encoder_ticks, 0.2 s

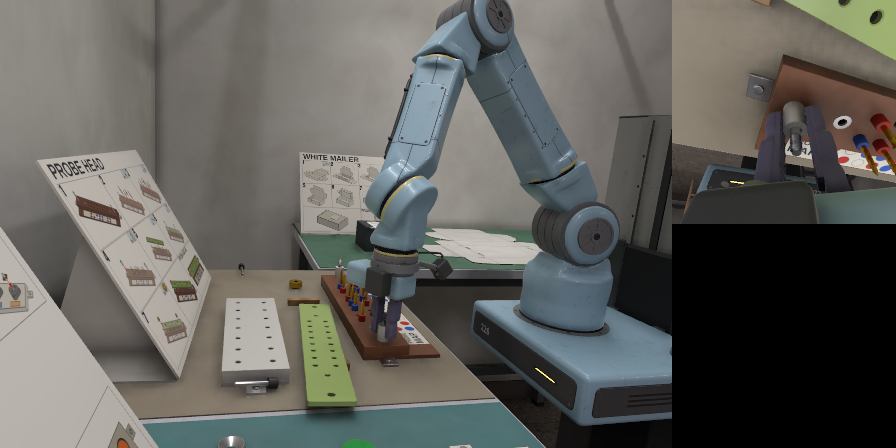R joints 5 32 27 125 -39 33 8, 450 116 43, 1 0 -100, 50 -87 0, 17. Torso joints 448. Base. Camera 680 713 306, -22 -96 -17, -97 22 7
2105,2414,2358,3473,1603,2425,2137,17,448,0,0,2048

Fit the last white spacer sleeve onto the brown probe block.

2105,2414,2358,3473,1603,2425,2136,27,448,0,0,2048
